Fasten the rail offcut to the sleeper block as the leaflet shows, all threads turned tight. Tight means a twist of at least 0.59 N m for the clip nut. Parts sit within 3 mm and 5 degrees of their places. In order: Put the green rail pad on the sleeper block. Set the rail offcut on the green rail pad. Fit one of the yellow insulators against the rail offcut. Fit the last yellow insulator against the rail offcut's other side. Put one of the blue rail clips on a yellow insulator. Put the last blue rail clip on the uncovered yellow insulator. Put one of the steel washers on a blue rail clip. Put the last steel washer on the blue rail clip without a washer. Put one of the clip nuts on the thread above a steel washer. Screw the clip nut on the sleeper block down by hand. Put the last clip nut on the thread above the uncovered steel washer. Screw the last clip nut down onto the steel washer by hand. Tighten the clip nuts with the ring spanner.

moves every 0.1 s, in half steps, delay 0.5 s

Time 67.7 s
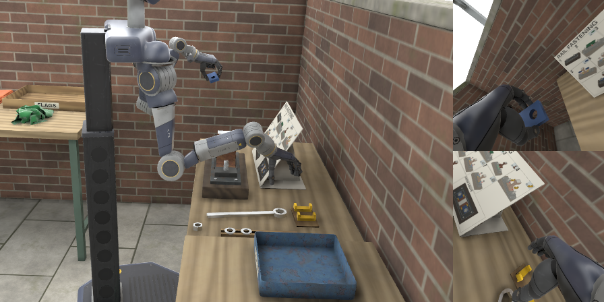C521 R559673642515599502584486552088t515495624i521599625m504598625r487599622l473597606e460654620 L488615810527591531408534481039t516481624i524428626m506428625r490457556l478458551e415643777

hold
hold
Rm500499500
Rt500498500i498502500m500488499r500493500l499500500
Rt500496500i496505500m501460483r500465492l501481504
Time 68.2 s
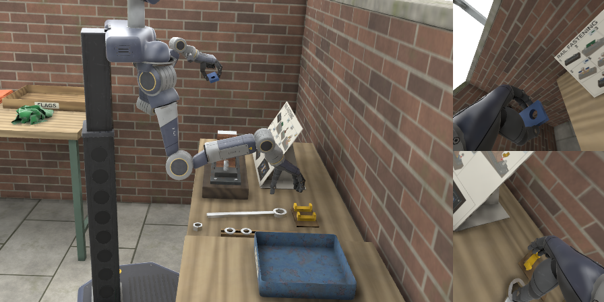C521 R561682640500600500591500542088t515495624i521598625m504598625r487599622l473597606e465652618 L488615810527591531408534481039t516481624i524428626m506428625r490457556l478458551e415643777

Rt500494499i495506499m501453464r502446469l505452494
Rt500495499i496504499m502464455r503454453l507444467
Rm501485468r502479456l505466451
Rr501495479l501491465
Rm500499495
Rr500500498l501500498
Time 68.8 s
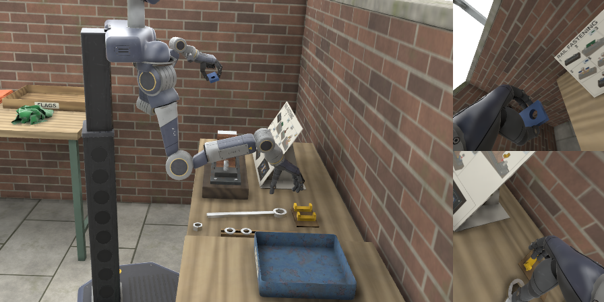C521 R561681640500600500591500542075t515491624i518604625m505559607r487561612l474573610e465652618 L488615810527591531408534481039t516481624i524428626m506428625r490457556l478458551e415643777

R499494497r500501496l501500496 L497492498
R499482497r500500498l500500498e503482499 L497478498e501480503
R498466499r500500498l500500498e500464500 L499464497e500466500
R497462498l500500499e500458500 L498458496e501460498
R497468498e500466500 L497466498e501466498
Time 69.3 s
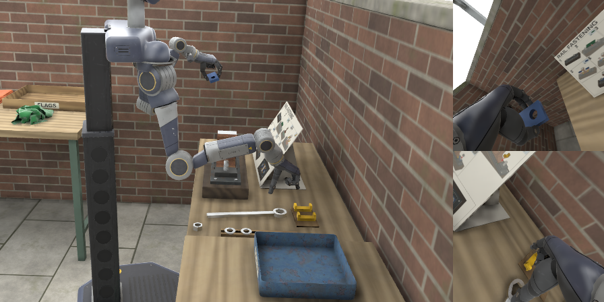C521 R561681641500600500591500542071t515488623i515605624m506544575r490539571l478539563e465652618 L488615810527591531408534481039t516481624i524428626m506428625r490457556l478458551e415643777

R498480499e501480498 L497478498e501480498
R498494499
hold
hold
hold
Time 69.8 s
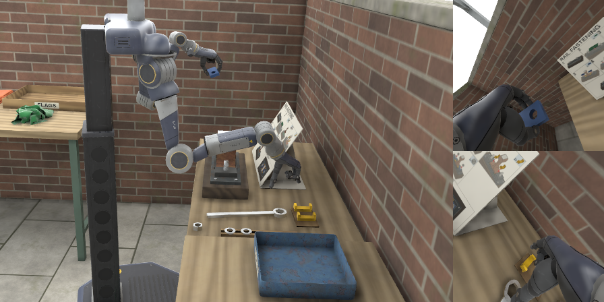C521 R561674640500600500591500542071t515488623i515605624m506544575r490540567l479539560e465646618 L488608810527591531408534481039t516481624i524428626m506428625r490457556l478458551e415637777

R501498496500502500500t500501500i500499500
R512502482500508500500t500509501i500491501
R527506463500516500500t500508502i500492502r500500499
R547516440500528500500t500521503i500480503m500500498r500501498l500501498
R561524423500538500500t500504501i500496501m501500500r500501500l500501500
R560534425501540498500t500515501i500485501m500500498r500500499l500500499
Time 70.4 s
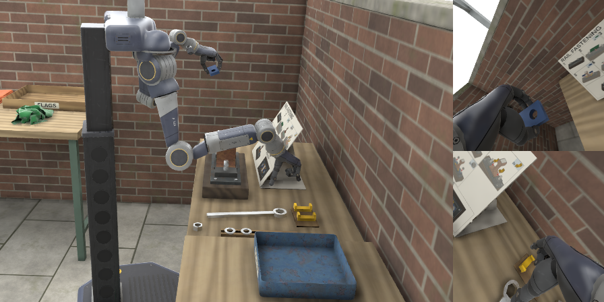C521 R561673640500600500591500542071t515488623i515605624m506544575r490540567l479539560e465644618 L488606810527591531408534481039t516481624i524428626m506428625r490457556l478458551e415635777

R549540439501534498500t500494498i500506498m500500501r500500501l500499501
R528532461498524499500t500501500i500498500m500499500r500500499
R512520482498514499500t501514499i501486499m500500498r500500498l501500498
R503510492t500496499i500505499m500500501r500500501l501500500
R501504496501502498500m500500501l500500501
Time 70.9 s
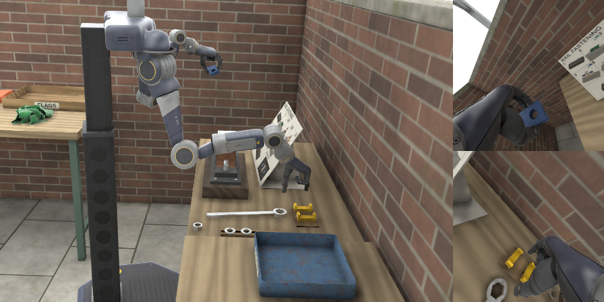C521 R571677628499600500597501522046t515504626i515588627m506544573r490540565l479540559e471641616 L488606810527591531408534481039t516481624i524428626m506428625r490457556l478458551e415635777

hold
hold
hold
hold
hold
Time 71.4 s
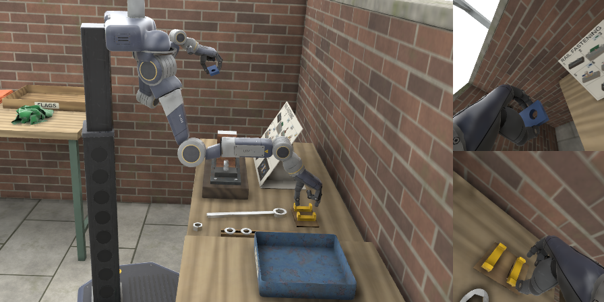C521 R579684619500600500600500503041t515508625i515586626m506543573r490540565l479539559e476639615 L488606810527591531408534481039t516481624i524428626m506428625r490457556l478458551e415635777

hold
R497506501
R497516501
R497528501497500501500
R497534501
R498532499
R497524498
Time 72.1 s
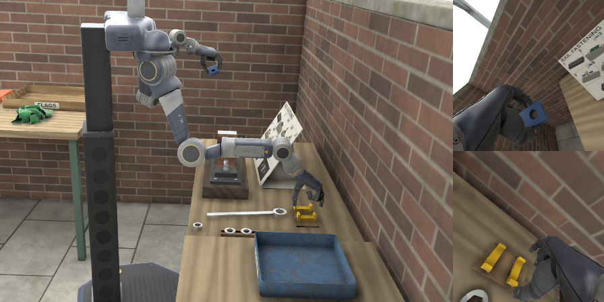C521 R579685619500600500600500502054t515499624i515594625m506543574r490540566l478539560e475639615 L488606810527591531408534481039t516481624i524428626m506428625r490457556l478458551e415635777

R497514498
R498508499
R498504499
hold
hold
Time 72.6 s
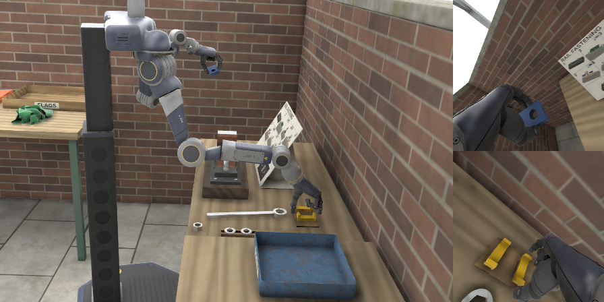C521 R579693619500600499600501503054t515499624i515594625m506543574r490540566l478539560e475640616 L488606810527591531408534481039t516481624i524428626m506428625r490457556l478458551e415635777

hold
Rt500505500i500494500
hold
Rt500505500i500495500
Rt500505500i500494500
Rt500505500
Rt500505500i500495500
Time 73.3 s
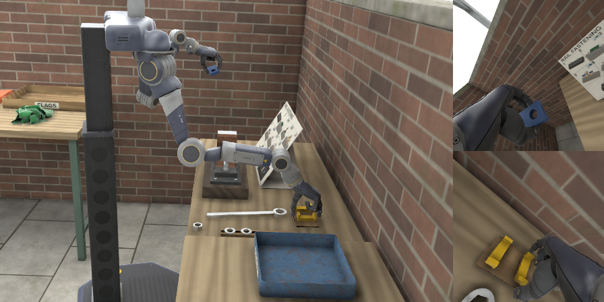C521 R579695619500600499600500502054t515499624i515594625m506543574r490540566l478539560e475640616 L488606810527591531408534481039t516481624i524428626m506428625r490457556l478458551e415635777

Rt500503500
Rt500509500i500490500m500500498r500500498l501501498
Rt501516499i501484499m500500497r500500497
Rt501518499i502482499m500500497r500500497l501500497
Rt501519499i502482498m500500497r500500497l501500497
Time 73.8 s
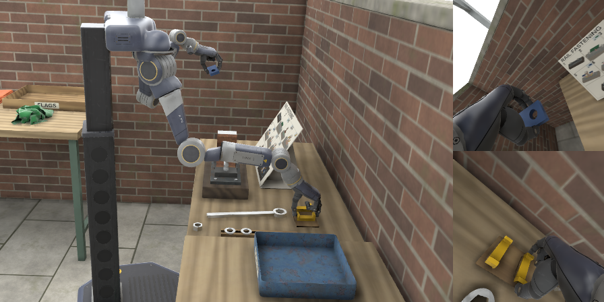C521 R579695619500600499600500502043t515506624i515585625m506543574r490540566l478539560e475640616 L488606810527591531408534481039t516481624i524428626m506428625r490457556l478458551e415635777

Rm500500497r500500497
Ri501482498m500500497r500500497l500500498
Rm500500497r500500497l500500498
hold
R498498499m500500497r500501497l500501498e503496488
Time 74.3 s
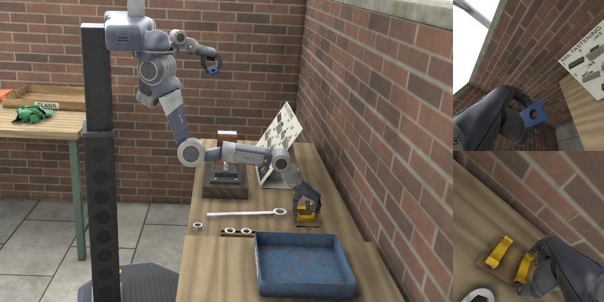C521 R579695619500600499600500502040t515508624i516583626m506543571r490540563l479539557e475640616 L488606810527591531408534481039t516481624i524428626m506428625r490457556l478458551e415635777

Re503492473
Re503488466
Rm500501498r499501498l500501498e505486465
Re506484466
Re507482464
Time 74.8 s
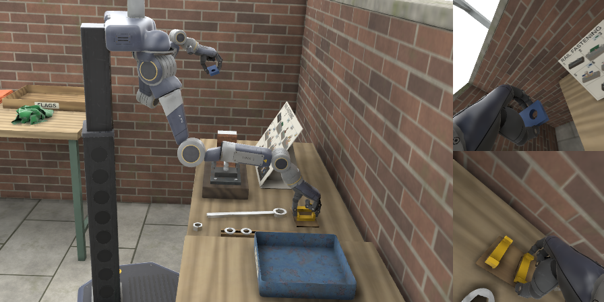C521 R579695619500600499600500503040t515508624i515583625m506543567r490540559l479540554e475640616 L488606810527591531408534481039t516481624i524428626m506428625r490457556l478458551e415635777

R498498499t502519498m500501499r500502499e509480462
Re510478463
Re512476465
Re513472466
Re516468465
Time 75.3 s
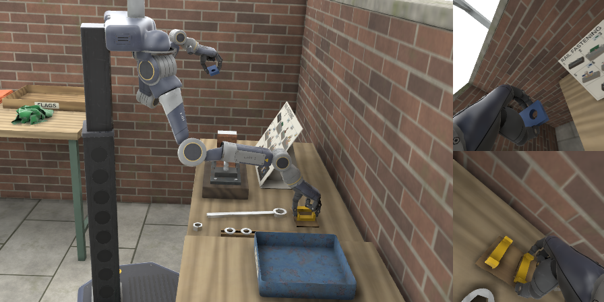C521 R579694619500600499600500502041t515508624i515583625m506544563r490542556l478541551e476636606 L488606810527591531408534481039t516481624i524428626m506428625r490457556l478458551e415635777

Re518466466
Re520466470
Re518470476
R498498499
hold
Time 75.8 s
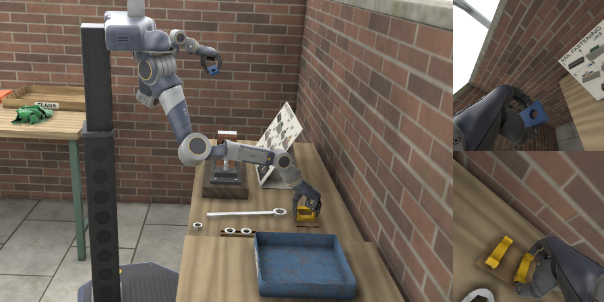C521 R579694619500600499600500502041t516508624i515583625m506545563r490543556l478541551e478631597 L488606810527591531408534481039t516481624i524428626m506428625r490457556l478458551e415635777

hold
R497492501
R498482499
R498466499499500497500
R497450501501500496500
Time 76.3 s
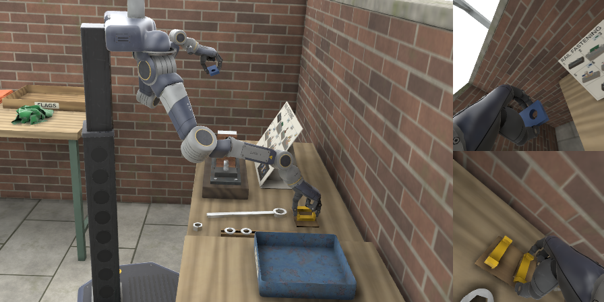C521 R579694619500600499600500502041t516508624i515583625m506545562r490543556l478541551e482623590 L488606810527591531408534481039t516481624i524428626m506428625r490457556l478458551e415635777

R495428504500500486500e481494478
R494414506500502478500e470500477
R491408513499502473500e464510485
R490406522498500470500
R487410530500500471500
